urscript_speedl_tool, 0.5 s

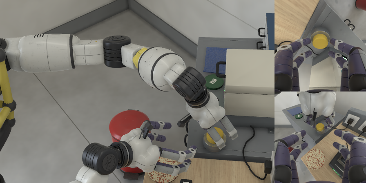R 19 1195 947, 70 50 51, 59 0 -81, 113, tips 29 -70 235, 29 69 235, -29 70 234, -29 -70 234. L 188 1275 1068, 33 93 16, -43 0 90, 74, tips 30 50 234, 29 -50 235, -29 -50 235, -29 49 235. Camera 1353, -7 69 72, 100 10 0

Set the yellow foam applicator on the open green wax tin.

speedl(in_tool([0.000, 0.000, 0.000, 0.00, 0.00, 0.00]), a=5) # right
rq_move(111) # right
set_thumb([0.000, 0.000, 0.000]) # right
set_index([0.000, 0.000, 0.000]) # right
set_middle([0.000, 0.000, 0.000]) # right
set_ring([0.000, 0.000, 0.000]) # right
speedl(in_tool([-0.021, 0.075, -0.119, 0.06, 0.00, 0.12]), a=5) # left
rq_move(159) # left
set_thumb([0.000, 0.000, 0.000]) # left
set_index([0.000, 0.000, 0.000]) # left
set_middle([0.000, 0.000, 0.000]) # left
set_ring([0.000, 0.000, 0.000]) # left
